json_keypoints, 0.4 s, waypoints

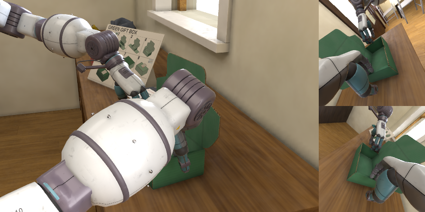R 679 -161 96, 21 5 -98, 16 98 8, 48, tips 21 24 153, 30 93 155, 6 92 154. L 639 125 95, 23 2 -97, -44 90 -8, 48, tips 21 -24 153, 29 -92 154, 5 -91 153. Base. Camera 407 -845 535, 28 88 -38, 95 -30 -1
{"right": {"points": [654.3, -166.9, 213.1, 673.6, -194.2, 93.0, 684.3, -127.5, 98.7], "thumb": [21.0, 24.1, 153.0], "index": [29.8, 92.6, 154.6], "middle": [5.8, 91.9, 154.1]}, "left": {"points": [612.3, 122.7, 211.6, 624.6, 155.6, 92.0, 654.0, 95.1, 97.4], "thumb": [20.8, -23.7, 152.9], "index": [29.3, -91.9, 153.9], "middle": [5.4, -91.4, 153.3]}, "base": [0.0, 0.0, 0.000]}

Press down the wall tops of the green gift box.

{"right": {"points": [655.8, -164.7, 203.7, 674.2, -194.9, 84.0, 685.0, -127.0, 88.4], "thumb": [20.9, 23.8, 153.0], "index": [30.9, 94.5, 155.5], "middle": [5.9, 92.1, 153.9]}, "left": {"points": [613.8, 122.8, 198.5, 624.4, 157.5, 79.1, 654.3, 95.9, 83.6], "thumb": [20.9, -23.1, 152.7], "index": [30.3, -91.8, 154.9], "middle": [6.2, -92.9, 155.5]}, "base": [-0.1, 0.0, 0.000]}
